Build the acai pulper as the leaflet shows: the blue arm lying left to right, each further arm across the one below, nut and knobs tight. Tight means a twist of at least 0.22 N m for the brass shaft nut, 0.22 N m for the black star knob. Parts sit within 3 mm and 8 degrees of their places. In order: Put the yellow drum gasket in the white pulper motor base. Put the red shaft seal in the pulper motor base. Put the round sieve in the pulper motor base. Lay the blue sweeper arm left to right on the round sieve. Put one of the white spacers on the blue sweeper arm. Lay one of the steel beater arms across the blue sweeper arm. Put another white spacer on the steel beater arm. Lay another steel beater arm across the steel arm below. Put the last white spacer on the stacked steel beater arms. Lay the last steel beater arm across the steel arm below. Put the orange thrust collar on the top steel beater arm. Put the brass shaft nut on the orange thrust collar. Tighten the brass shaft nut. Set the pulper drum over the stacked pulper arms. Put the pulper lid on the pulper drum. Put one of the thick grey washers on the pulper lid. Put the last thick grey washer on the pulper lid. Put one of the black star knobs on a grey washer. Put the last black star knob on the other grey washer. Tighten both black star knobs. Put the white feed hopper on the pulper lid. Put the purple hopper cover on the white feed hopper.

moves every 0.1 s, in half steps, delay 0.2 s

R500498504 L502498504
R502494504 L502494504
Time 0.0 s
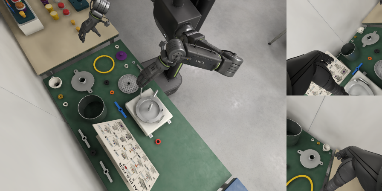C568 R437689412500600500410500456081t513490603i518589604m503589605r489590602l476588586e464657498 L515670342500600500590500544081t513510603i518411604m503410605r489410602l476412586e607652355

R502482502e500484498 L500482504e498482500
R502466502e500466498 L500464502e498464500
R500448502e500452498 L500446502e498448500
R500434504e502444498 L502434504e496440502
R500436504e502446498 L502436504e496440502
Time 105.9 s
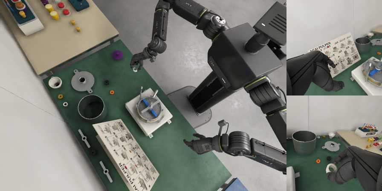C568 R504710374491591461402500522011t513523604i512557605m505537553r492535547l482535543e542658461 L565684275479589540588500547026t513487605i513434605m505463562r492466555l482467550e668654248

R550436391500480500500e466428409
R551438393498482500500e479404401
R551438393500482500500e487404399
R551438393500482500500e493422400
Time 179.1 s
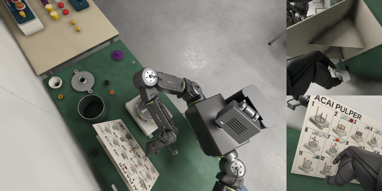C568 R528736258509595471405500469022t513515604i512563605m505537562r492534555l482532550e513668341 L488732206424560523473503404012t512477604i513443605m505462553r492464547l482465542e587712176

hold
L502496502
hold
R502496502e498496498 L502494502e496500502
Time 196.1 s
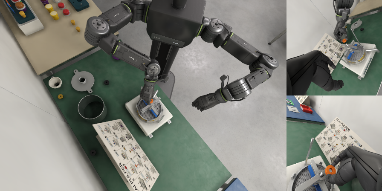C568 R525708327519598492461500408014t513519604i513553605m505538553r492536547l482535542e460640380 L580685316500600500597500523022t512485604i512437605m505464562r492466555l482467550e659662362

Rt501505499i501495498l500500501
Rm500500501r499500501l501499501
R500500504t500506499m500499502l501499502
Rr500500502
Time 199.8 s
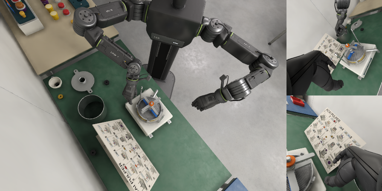C568 R494712331516598493457500410025t513513604i513565605m505537562r492534555l482532550e439642398 L579685316500600500597500523022t512485604i512437605m505464562r492466555l482467550e659662363

R366504524503508506500e444530593
R366504524503506506500e450538593
R366510526505506506500
R366516524505508506500e467542581
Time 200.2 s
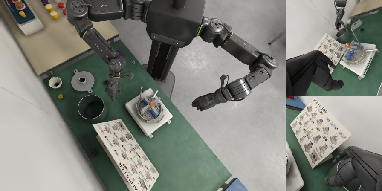C568 R471713335513599493454500411025t513513604i513565605m505537562r492534555l482532550e429646415 L579684316500600500597500523022t512485604i512437605m505464562r492466555l482467550e659662363

R368524524503508506500
R370532524503508506500
R374542523503506506500
R376550523503506506500
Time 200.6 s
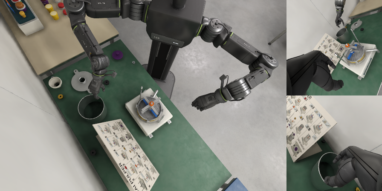C568 R448717338510599495450501413025t513513604i513565605m505537562r492534555l482532550e424653428 L579684316500600500597500523022t512485604i512437605m505464562r492466555l482467550e659662362

R378554523503508506500
R380556523503508506500
R382558523501508506500
R382558523501506506500
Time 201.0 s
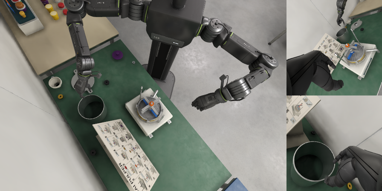C568 R426726342507600497446501416025t513513604i513565605m505537562r492534555l482532550e423658435 L579684316500600500597500523022t512485604i512437605m505464562r492466555l482467550e659662362

R380558523501508506500
R379558521503508506500
R379558521503508506500
R381560521503506506500
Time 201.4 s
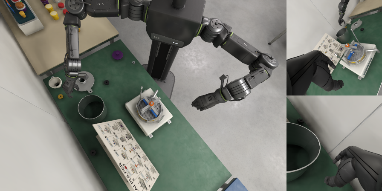C568 R405736346505600498443501418025t513513604i513565605m505537562r492534555l482532550e423661435 L579684316500600500597500523022t512485604i512437605m505464562r492466555l482467550e659662362

R383560521503506506500
R389562518501506506500
R409560514501506506500
R435554510501506506500
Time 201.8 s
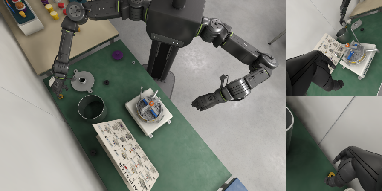C568 R385747349503600500440501420025t513513604i513565605m505537562r492534555l482532550e424666428 L579684316500600500597500523022t512485604i512437605m505464562r492466555l482467550e659662362

R462538505
hold
hold
hold
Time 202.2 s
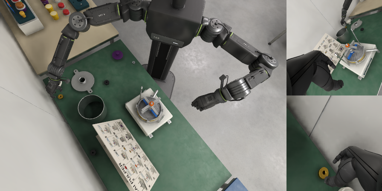C568 R376754351501600500438500421025t513513604i513565605m505537562r492534555l482532550e426672423 L579684316500600500597500523022t512485604i512437605m505464562r492466555l482467550e659662362

hold
hold
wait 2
R504496500
R506496499
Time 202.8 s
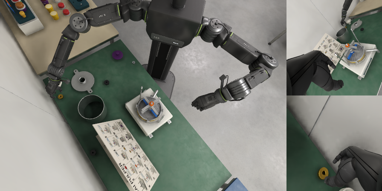C568 R376755350500600500438500421025t513513604i513565605m505537562r492534555l482532550e426673422 L579684316500600500597500523022t512485604i512437605m505464562r492466555l482467550e659662362

hold
hold
hold
R500508502
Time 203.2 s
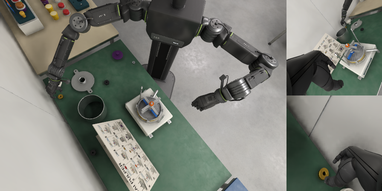C568 R376754350500600500438500421025t513513604i513565605m505537562r492534555l482532550e426672422 L579684316500600500597500523022t512485604i512437605m505464562r492466555l482467550e659662362

R498520504
R498532504
R500536502
R500538502
R500534502
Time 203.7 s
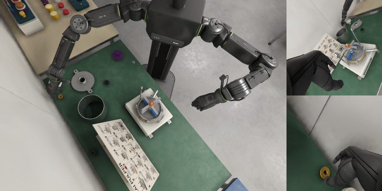C568 R376757350500600500438500421025t513513604i513565605m505537562r492534555l482532550e427675421 L579684316500600500597500523022t512485604i512437605m505464562r492466555l482467550e659662362

R502528502
R502522502
R502514502
hold
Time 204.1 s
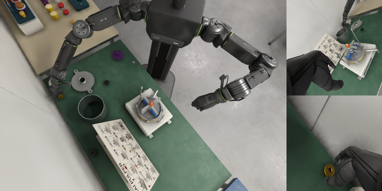C568 R375764351500600500438500421025t513513604i513565605m505537562r492534555l482532550e429680419 L579684316500600500597500523022t512485604i512437605m505464562r492466555l482467550e659662362

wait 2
Rt500503500i500498500
Rt500505500i500495500
hold
Rt500504500i500496500
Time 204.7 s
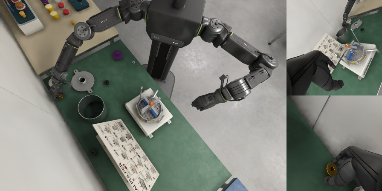C568 R376766351500600500438500421024t513514604i513565605m505537562r492534555l482532550e430682418 L579684316500600500597500523022t512485604i512437605m505464562r492466555l482467550e659662362

Rt500504500i500496500
Rt500499500i500499500
Rt500506499i500495499m500500499
Rt501513497i501488497m500500497r500500498l501501498
Rt501519495i502483495
Ri502484496m500500497r500500497
Ri502483496m500500497l500500498
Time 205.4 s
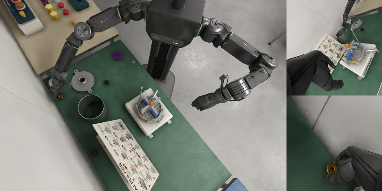C568 R375766351500600500438500421017t513519604i513560605m505537561r492534554l482533549e430682418 L579684316500600500597500523022t512485604i512437605m505464562r492466555l482467550e659662362

Rr500500498
R502494502m500500497r500500498l500500498
R504474500r500500498l500500498
R510448501
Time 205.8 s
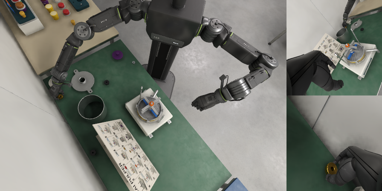C568 R376766351500600500438500421016t512519604i512559605m505537557r492534551l482533546e430682418 L579684316500600500597500523022t512485604i512437605m505464562r492466555l482467550e659662362

R526418502i503483495m500500498r500500498l500501498
R545396504
R561382505
R571378504m500501498r500501499l500501499
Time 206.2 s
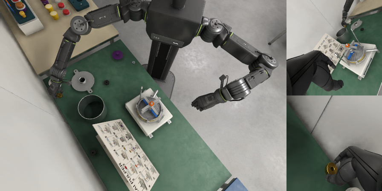C568 R379755350500600500438500421016t512519604i513559605m505537554r492533549l482534544e426671424 L579684316500600500597500523022t512485604i512437605m505464562r492466555l482467550e659662363

R577380503
R578384501
R570398502
R558416501t502517495r499501499
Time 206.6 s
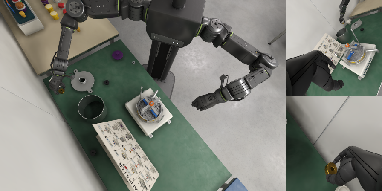C568 R389737351499600500438499421017t512519604i513559605m505538553r492534548l482535543e423663434 L579684316500600500597500523022t512485604i512437605m505464562r492466555l482467550e659662362

R536446501
hold
hold
R502496502500500500500
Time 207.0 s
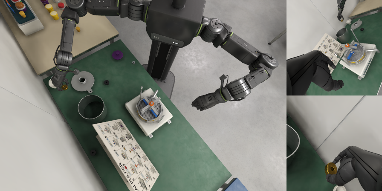C568 R398724351500600500438500421017t512519604i513559605m505538553r491535547l482535543e423660442 L579684316500600500597500523022t512485604i512437605m505464562r492466555l482467550e659662362

hold
hold
hold
R502498502
